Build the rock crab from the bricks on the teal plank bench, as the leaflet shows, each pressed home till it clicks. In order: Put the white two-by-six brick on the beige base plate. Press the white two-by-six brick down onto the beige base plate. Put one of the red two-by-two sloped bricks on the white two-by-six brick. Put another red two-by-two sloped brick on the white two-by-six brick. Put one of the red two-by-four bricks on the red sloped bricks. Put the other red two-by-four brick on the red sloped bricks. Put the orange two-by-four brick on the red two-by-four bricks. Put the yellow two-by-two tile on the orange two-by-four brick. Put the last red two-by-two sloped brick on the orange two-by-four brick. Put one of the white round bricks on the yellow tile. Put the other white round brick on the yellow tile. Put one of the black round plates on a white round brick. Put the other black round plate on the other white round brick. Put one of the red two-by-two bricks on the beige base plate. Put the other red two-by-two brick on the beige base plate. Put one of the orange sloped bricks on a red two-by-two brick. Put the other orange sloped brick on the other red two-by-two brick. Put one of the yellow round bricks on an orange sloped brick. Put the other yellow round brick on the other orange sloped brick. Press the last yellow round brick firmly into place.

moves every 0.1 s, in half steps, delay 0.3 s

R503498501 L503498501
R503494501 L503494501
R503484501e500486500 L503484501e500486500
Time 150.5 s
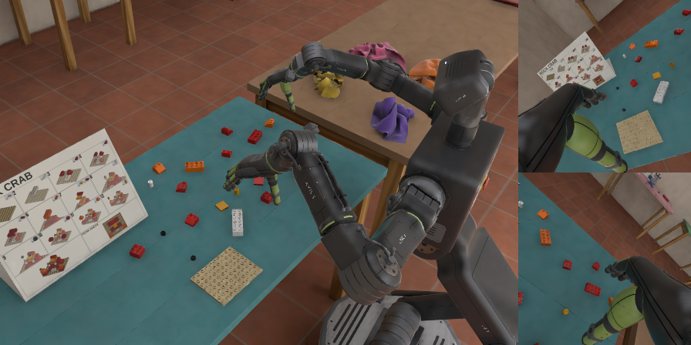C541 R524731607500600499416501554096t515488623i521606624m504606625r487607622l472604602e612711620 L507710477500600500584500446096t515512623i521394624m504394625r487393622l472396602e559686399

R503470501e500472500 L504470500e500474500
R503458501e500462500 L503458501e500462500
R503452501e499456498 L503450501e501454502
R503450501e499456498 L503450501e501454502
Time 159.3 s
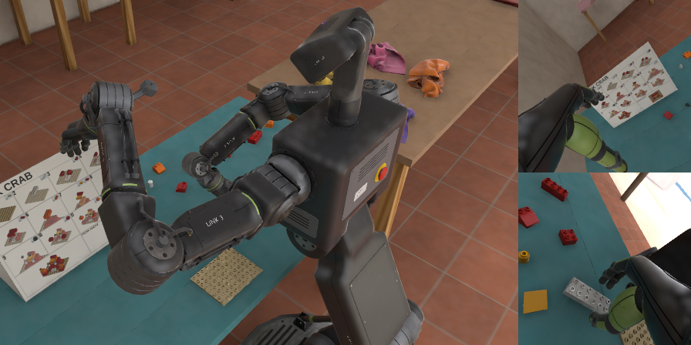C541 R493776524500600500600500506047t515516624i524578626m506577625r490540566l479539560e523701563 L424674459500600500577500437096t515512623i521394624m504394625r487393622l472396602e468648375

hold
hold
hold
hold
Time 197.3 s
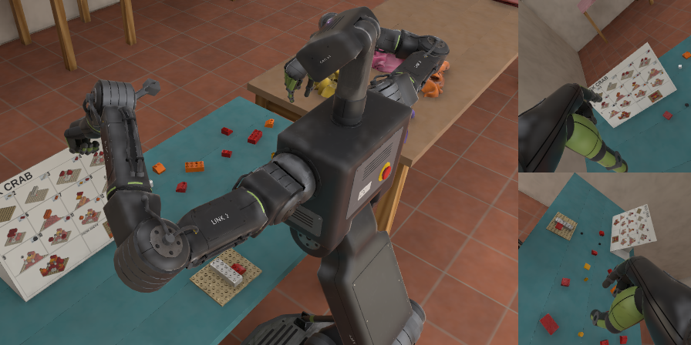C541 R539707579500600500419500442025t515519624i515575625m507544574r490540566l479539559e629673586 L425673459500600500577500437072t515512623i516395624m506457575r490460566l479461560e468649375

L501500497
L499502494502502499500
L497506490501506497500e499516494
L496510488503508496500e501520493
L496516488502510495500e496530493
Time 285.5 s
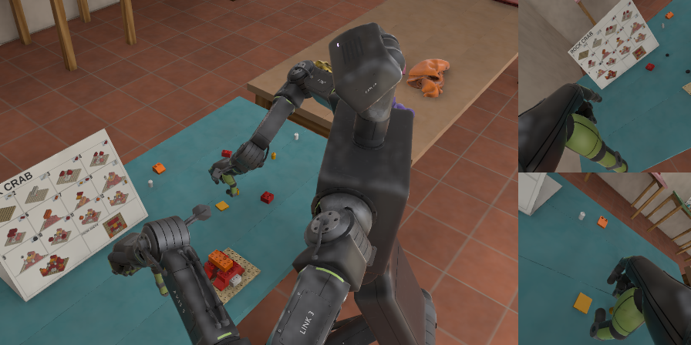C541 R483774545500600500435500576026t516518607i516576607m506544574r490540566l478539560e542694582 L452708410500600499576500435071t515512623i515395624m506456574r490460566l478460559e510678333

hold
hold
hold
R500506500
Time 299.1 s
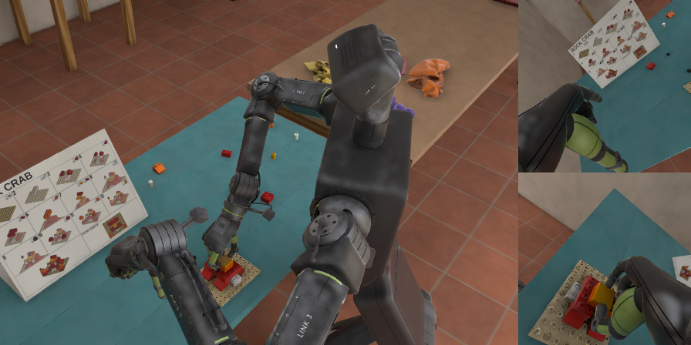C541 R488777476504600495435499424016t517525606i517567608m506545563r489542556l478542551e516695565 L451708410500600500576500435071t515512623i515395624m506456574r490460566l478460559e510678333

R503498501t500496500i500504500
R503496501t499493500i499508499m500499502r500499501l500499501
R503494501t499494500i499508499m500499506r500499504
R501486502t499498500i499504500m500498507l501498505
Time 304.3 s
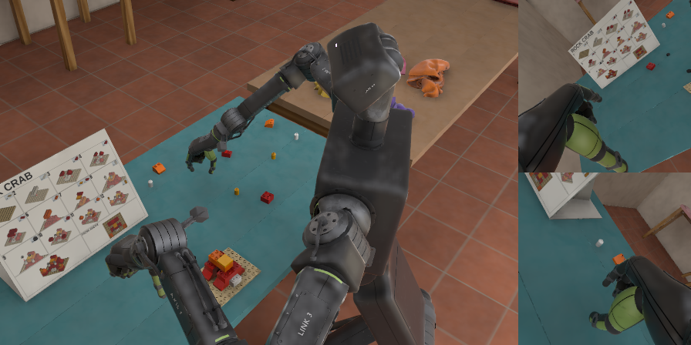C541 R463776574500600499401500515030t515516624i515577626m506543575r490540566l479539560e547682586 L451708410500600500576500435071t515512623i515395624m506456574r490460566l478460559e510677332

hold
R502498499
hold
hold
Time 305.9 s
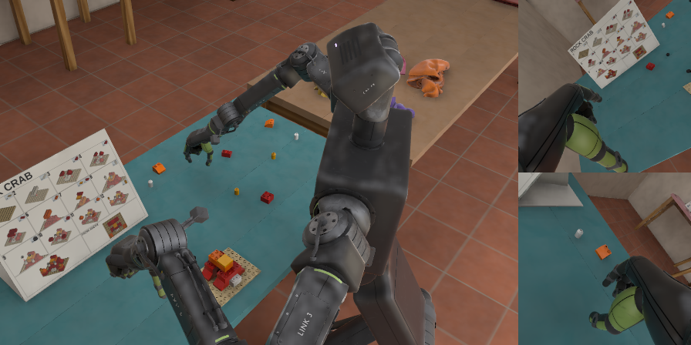C541 R461777584500600500402500522030t515516624i515577626m506543575r490540566l479539560e546682587 L452708410501600500576500435071t515512623i515395624m506456574r490460566l478460559e511677334

B478454500
B482462500
B488475500
B495489500
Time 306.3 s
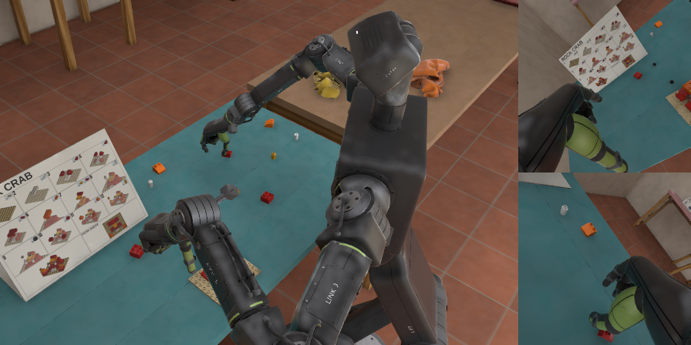C541 R478777604500600500402500522030t515516624i515577626m506543575r490540566l479539560e563682607 L468707431500600499576500435071t515512623i515395624m506456574r490460566l478460559e528677354

hold
hold
hold
R505500506
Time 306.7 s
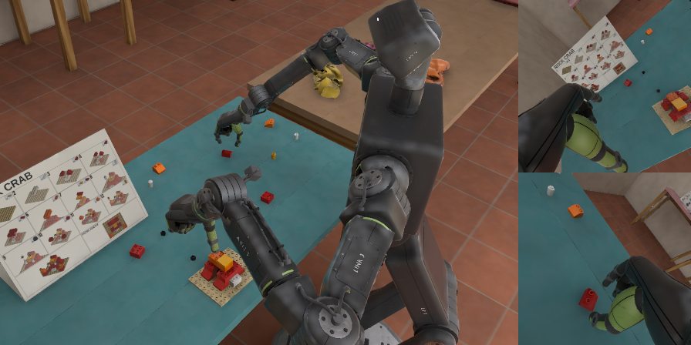C541 R484777612500600499402500522030t515516624i515577626m506543575r490540566l479539560e567682613 L475707438500600499576500435071t515512623i515395624m506456574r490460566l478460559e533677359

hold
hold
hold
hold
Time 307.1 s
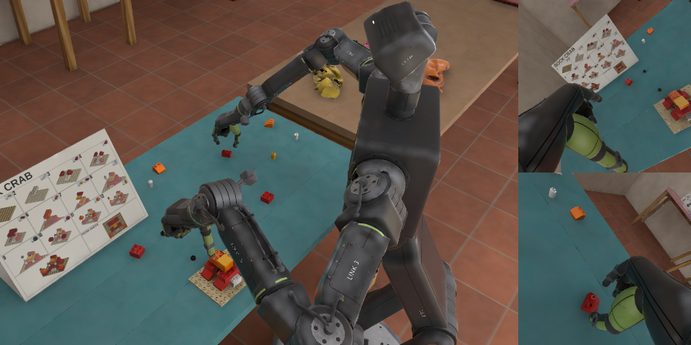C541 R482777610500600500402500522030t515516624i515577626m506543575r490540566l479539560e567682612 L473708436500600500576500435071t515512623i515395624m506456574r490460566l478460559e532677359

hold
hold
R503508501
R501518502500498500500
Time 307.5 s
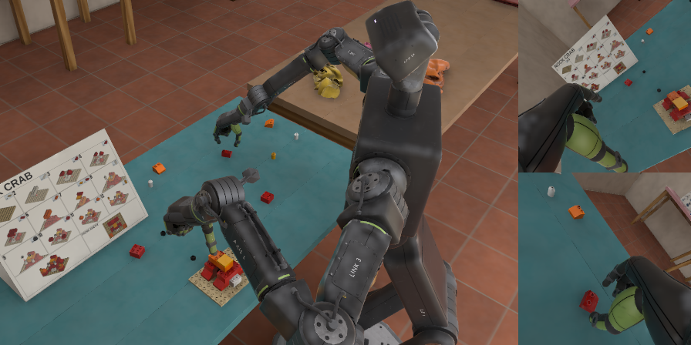C541 R483777611500600500402500522030t515516624i515577626m506543575r490540566l479539560e567682613 L474708437500600500576500435071t515512623i515395624m506456574r490460566l478460559e533677360

R500528500
R500532500
R500528500
R500518500
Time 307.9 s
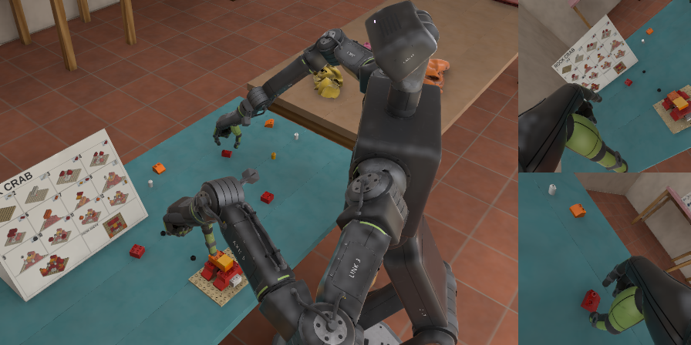C541 R483779611500600500402500521030t515516624i515577626m506543575r490540566l479539560e566683612 L474708437500600500576500435071t515512623i515395624m506456574r490460566l478460559e533677359

R503506501
hold
hold
R502498499
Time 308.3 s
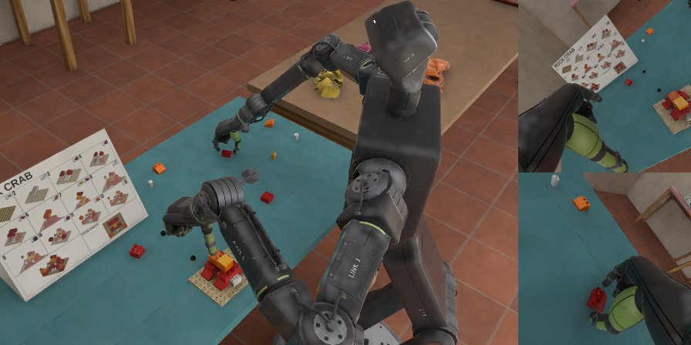C541 R482786611500600500402500521030t515516624i515577626m506543575r490540566l479539560e564687611 L473708437500600500576500435071t515512623i515395624m506456574r490460566l478460559e533677359

hold
Rt500504500i500496500
R503498501500498500500t500505500i500495500
Rt500505500i500494500
Rt500505500i500494500
Rt500504500i500494500
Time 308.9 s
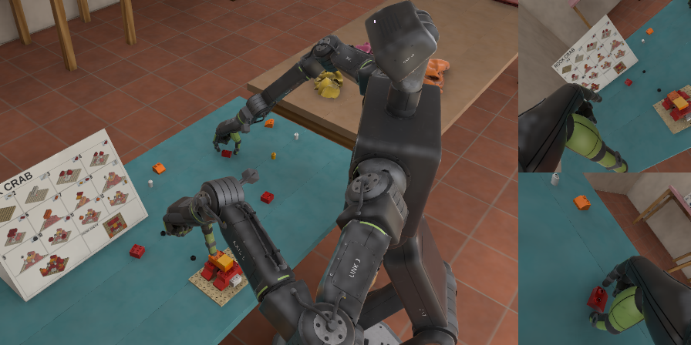C541 R483786611500600500402500521029t515516624i515577626m506543575r490540566l479539560e564687611 L474708437500600500576500435071t515512623i515395624m506456574r490460566l478460559e533677359

Rt500504500i500494500
Rt500504500i500494500
Rt500501500i500498500
Rt500508498i501492497m500500498r500500498l500500499
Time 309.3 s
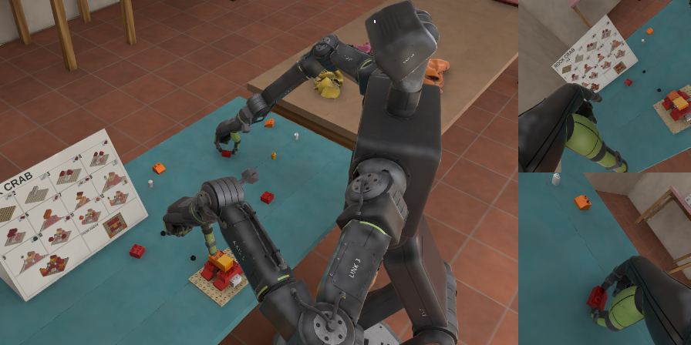C541 R483786611500600500402500520018t515523625i515568626m506543575r490540566l479539560e564687611 L474708437500600500576500435071t515512623i515395624m506456574r490460566l478460559e533677359

Rt501514496i502486495m500500497r500500497l500500497
Rt501518495i502483494m500500497
Rm500500497r500500497l501500497
Rm500500497r500500497l501501497
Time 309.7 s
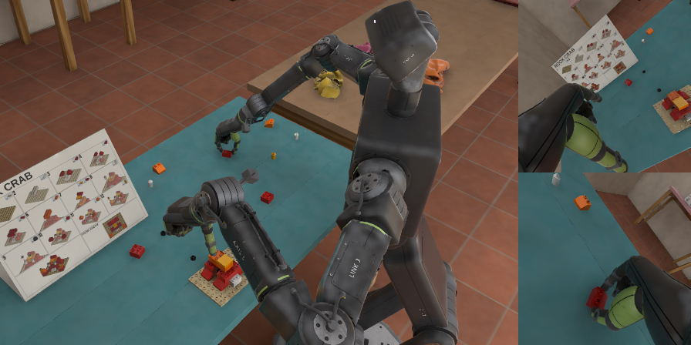C541 R483786611500600500402500520016t515524624i515566625m506543574r490540565l479539559e564687611 L474708437500600500576500435071t515512623i515395624m506456574r490460566l478460559e533677359

Rm500500497
Rm500500497r500500497l500500498
Rm500500497l500500498
Rm500500497r500501497l500500498
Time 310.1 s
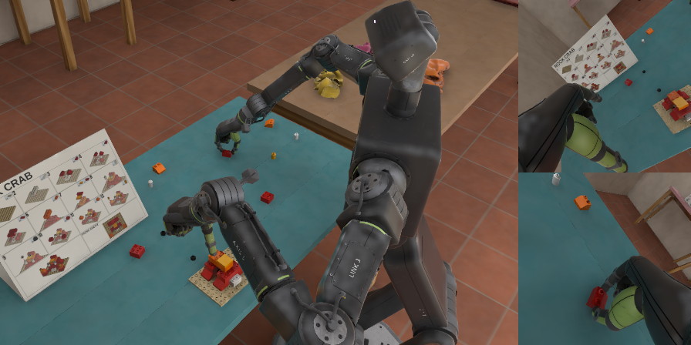C541 R483786611500600500402500520015t515524624i515566625m506543570r490540562l479540555e564687611 L474708437500600500576500435071t515512623i515395624m506456574r490460566l478460559e533677359

hold
Rm500500497r500501498l500501498
R503494487
R502490470
R502484447m500501499r500501499l500501499
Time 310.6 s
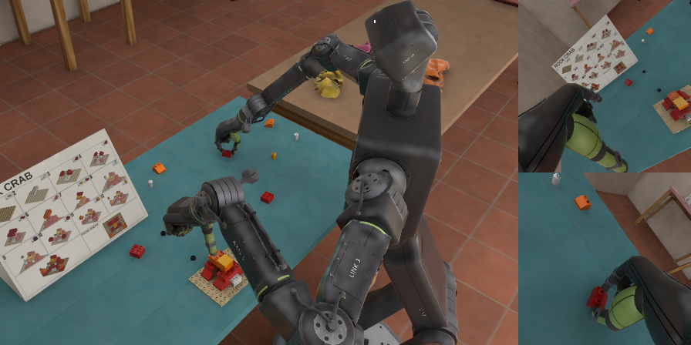C541 R483786611500600500402500520015t515525624i515566625m506543566r490541558l479540552e564687611 L474708437500600500576500435071t515512623i515395624m506456574r490460566l478460559e533677359

R502478425
R502472404
R502468391i503484496r499501499
R501468385
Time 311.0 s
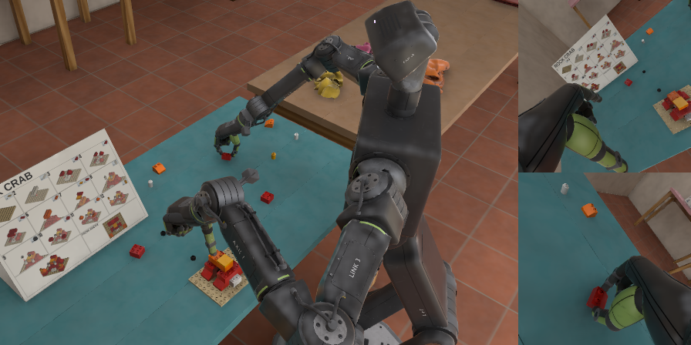C541 R483784603500600500402500520015t515525624i515566625m507544563r490542557l478541551e566688611 L474708437500600500576500435071t515512623i515395624m506456574r490460566l478460559e533677359

R500468383
R501468385e459506481
R503468384e451506476
R503466384500498500500e446508469
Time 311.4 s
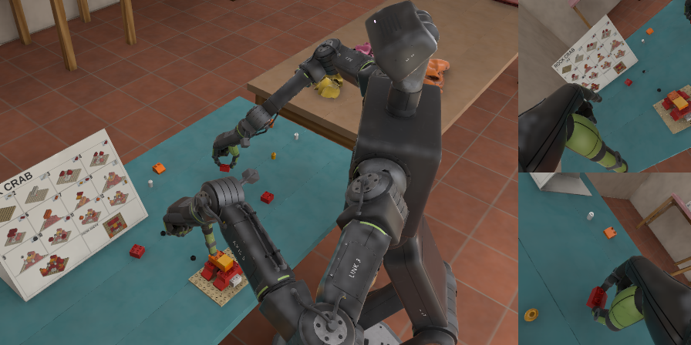C541 R483776576500600500402500520015t515525624i516566625m507544563r490543556l478542551e563691609 L474708437500600500576500435071t515512623i515395624m506456574r490460566l478460559e533677359

R503466384500496500500
R502466386500484500500
R502468386500468500500
R502468386500456500500
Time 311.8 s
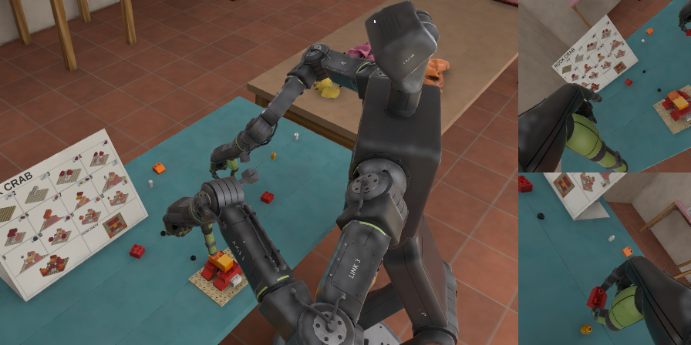C541 R483770553500600500402500519015t515525624i516566626m507544563r489543556l478542551e555692605 L473708437500600500576500435071t515512623i515395624m506456574r490460566l478460559e532677360

R504468385499450498500
R504466385499446498500
R501466385499442498500
R501470385499442498500
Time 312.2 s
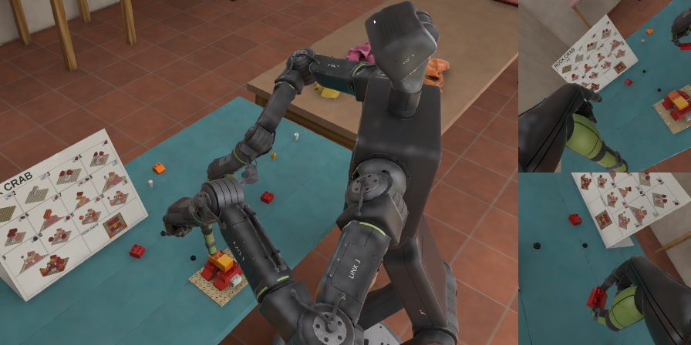C541 R483763528500600500400500494015t515525624i516566626m507544563r489543556l478542551e543692597 L473708437500600500576500435071t515512623i515395624m506456574r490460566l478460559e533677360

R504472385500444500500e444466435
R503480388498448501500
R502494395497454499500
R502522422499464498500
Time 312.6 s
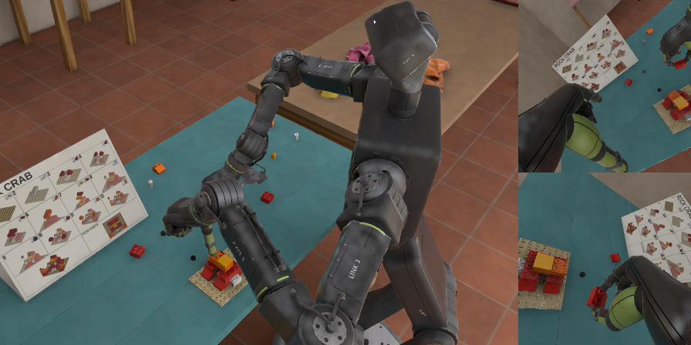C541 R483757502502600501412502452015t515525624i516566626m507544563r489543556l478542551e531687586 L473708437500600500576500435071t515512623i515395624m506456574r490460566l478460559e533677359

R503546453500474500500t503516496m500501500r500501500
R504552482498484501500
R502542499
R502524504
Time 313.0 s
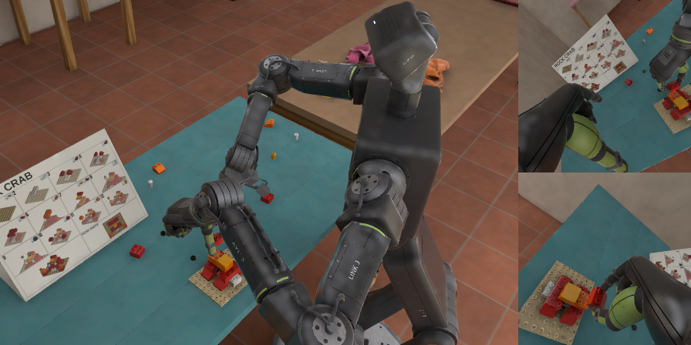C541 R483761481502600502433503426015t515525624i516566626m507545563r490543556l478542551e520685568 L473708436500600500576500435071t515512623i515395624m506456574r490460566l478460559e532677360

hold
hold
hold
R503498501
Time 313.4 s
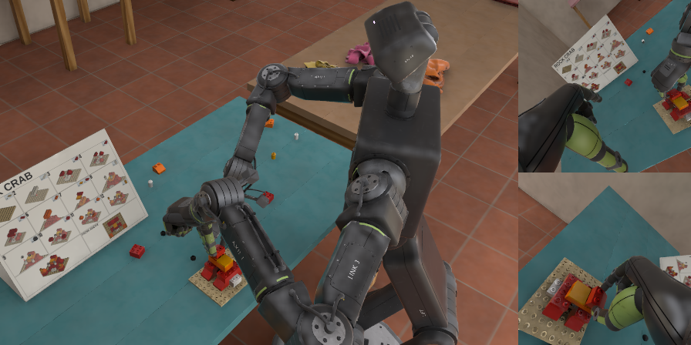C541 R483767481502600501435502424016t516525624i516566626m506545563r490543556l478542551e520689567 L473708437500600500576500435071t515512623i515395624m506456574r490460566l478460559e532678360

hold
R502498504
hold
R504498503
hold
